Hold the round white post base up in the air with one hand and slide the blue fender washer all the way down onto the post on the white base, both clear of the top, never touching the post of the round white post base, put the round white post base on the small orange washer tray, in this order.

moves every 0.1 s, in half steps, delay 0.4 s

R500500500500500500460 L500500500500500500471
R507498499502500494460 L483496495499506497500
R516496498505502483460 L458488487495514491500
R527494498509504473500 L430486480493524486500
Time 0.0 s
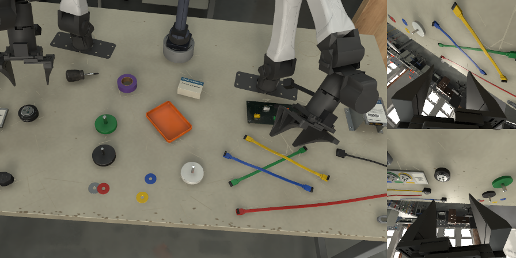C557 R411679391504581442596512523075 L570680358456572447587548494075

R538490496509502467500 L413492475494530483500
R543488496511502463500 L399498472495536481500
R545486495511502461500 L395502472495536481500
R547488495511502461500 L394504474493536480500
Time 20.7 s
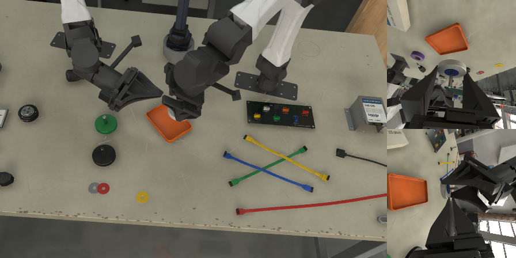C557 R493668385589527463525404490016 L505680378442581508499509400058

R454484507500514500500 L460532514487498495500
R474490505 L463528511488498497500
L470518505
R497498501 L477504499
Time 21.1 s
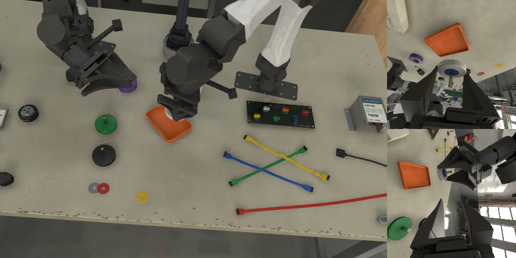C557 R476662388581529449525404484040 L503682379447585506499506400058

hold
hold
hold
hold
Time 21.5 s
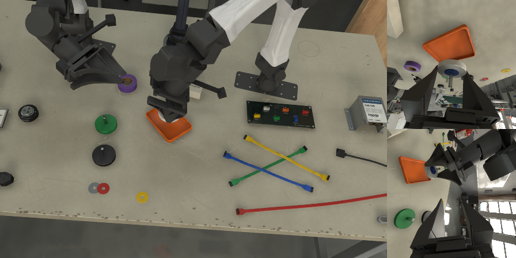C557 R471660388578529445524404483040 L499690382452588501500502400058

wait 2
L485506500497500507500
L484526507499500508500
L487534506
L487530501499502508500
L484520498
L484514498
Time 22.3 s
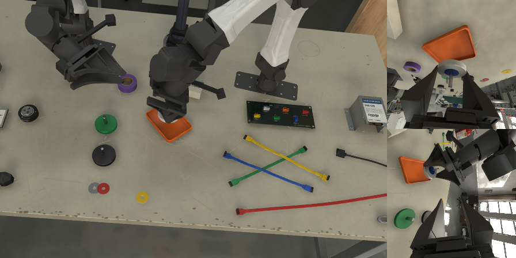C557 R471660388578529445524404483040 L498691383452587501500502400058

L485510494
L485510494
hold
L483494493
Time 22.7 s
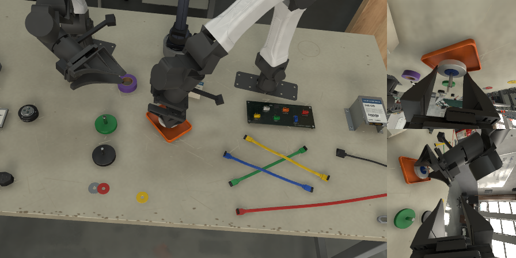C557 R471660388578529445524404483040 L499700385452587503500503400058

hold
hold
L488494497500500506510
hold
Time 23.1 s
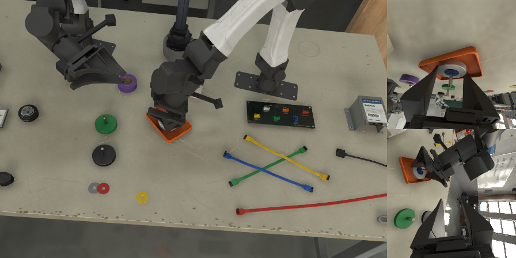C557 R471660388578529445524404483040 L498703385451587502500503400058

hold
hold
L493478497
L496448494498500506500
L503420497498500506506
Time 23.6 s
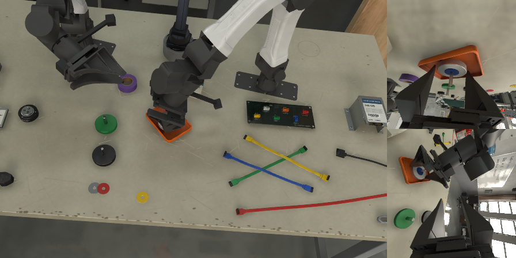C557 R471660388578529445524404483040 L498703384450587502500503400068

L515402506
L526402515
L539412522
L539430522
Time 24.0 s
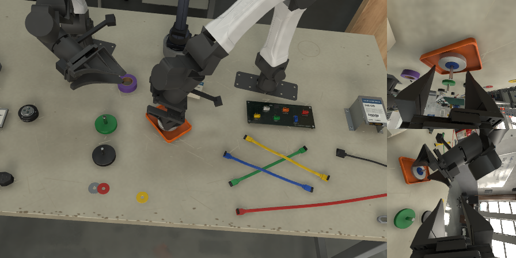C557 R471660388578529445524404483040 L498697384449586502500502400072

L532446517
L520464510
hold
hold
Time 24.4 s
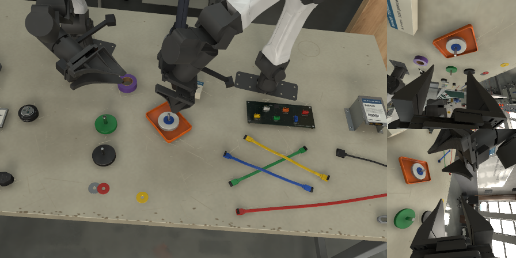C557 R471660388578529445524404483040 L503680387448585501500502400074

hold
L500494500
hold
R500498500499500502500
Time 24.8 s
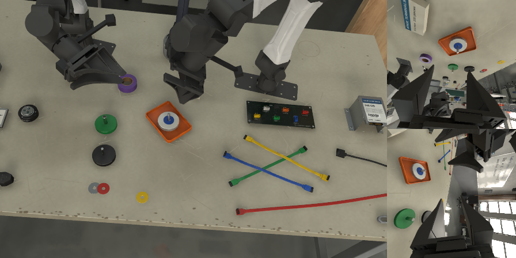C557 R471660388578529445524404483040 L507674389448586502500502400074

hold
hold
hold
hold
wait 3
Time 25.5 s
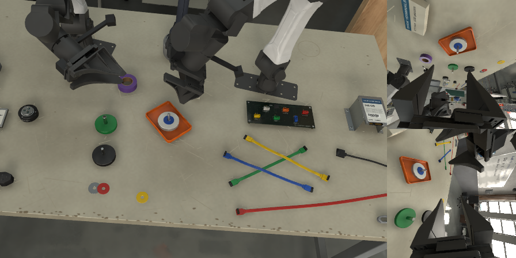C557 R471660388578530445525405483040 L507674389448586502500502400074

hold
hold
hold
hold
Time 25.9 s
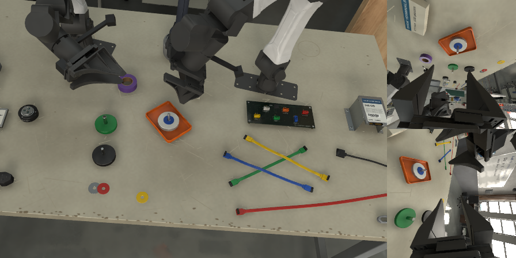C557 R471660388578530445525405483040 L507674389448586502500502400074

hold
hold
hold
hold
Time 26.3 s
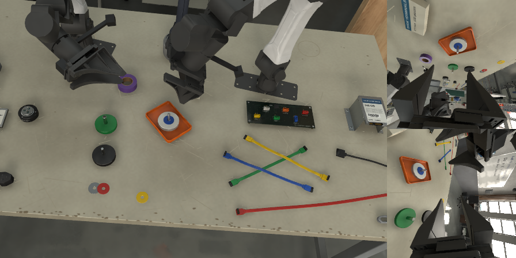C557 R471660388578530445525405483040 L507674389448586502500502400074

done
